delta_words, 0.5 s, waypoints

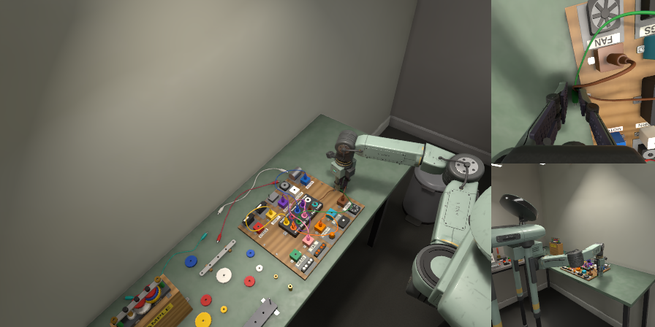R 245 1097 837, -1 100 0, -84 -1 -55, 19. Base. Camera 1129, -10 73 67, 99 14 0

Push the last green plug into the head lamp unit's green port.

R right 9 down 10 away 5 tipaway 0 close 1 B500500500
